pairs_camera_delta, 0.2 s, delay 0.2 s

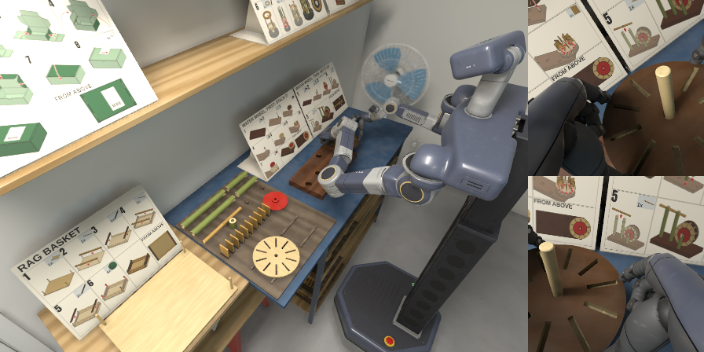R 443 -215 1552, -35 84 43, -61 -55 58, 68, tips 15 -11 122, 16 100 125, 6 44 75, -10 40 66, -21 39 59. L 334 -158 1490, 22 58 78, 61 54 -58, 74, tips 11 13 121, 15 -108 123, 7 -43 74, -10 -41 66, -21 -39 59. Base. Camera 990, -2 -74 -67

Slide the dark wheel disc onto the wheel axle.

R: position x=-2 y=+17 z=+12 rotation rx=-0.2 ry=-0.4 rz=+0.0 grip=-15 thumb thumb_x=+4 thumb_y=+2 thumb_z=+1 index index_x=+3 index_y=-8 index_z=+2 middle middle_x=+0 middle_y=+0 middle_z=+0 ring ring_x=+0 ring_y=+0 ring_z=+0 little little_x=+0 little_y=+0 little_z=+1 | L: position x=+4 y=+13 z=+15 rotation rx=+0.3 ry=+0.1 rz=-0.4 grip=-15 thumb thumb_x=+8 thumb_y=-5 thumb_z=+1 index index_x=+2 index_y=-3 index_z=-2 middle middle_x=+0 middle_y=+0 middle_z=-1 ring ring_x=+0 ring_y=+0 ring_z=+0 little little_x=+0 little_y=+0 little_z=+0 | base forward=+0 left=+0 turn_left=+0.0
